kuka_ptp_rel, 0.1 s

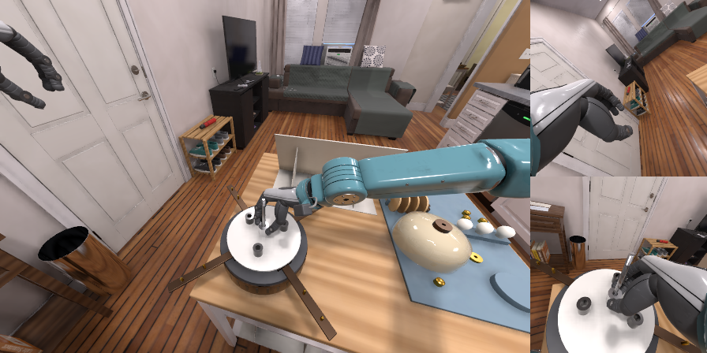R joints 112 36 -111 118 72 -32 67, 443 1 167, -25 35 -90, 82 57 0, 19, tips 14 30 124, 22 65 125, 3 64 125. L joints 130 75 -76 109 78 -82 36, 507 387 463, 34 1 -94, -94 -5 -34, 33, tips 15 -23 124, 21 -71 125, 4 -71 125. Torso joints 256. Base. Head 0 39. Camera 174 0 542, 78 0 -63, 0 -100 0

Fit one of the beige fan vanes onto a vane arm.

R: PTP_REL {A1 -1.51, A2 -0.48, A3 1.88, A4 2.50, A5 -6.62, A6 -6.75, A7 10.49}
R: GRIP(4.6)
L: GRIP(32.6)
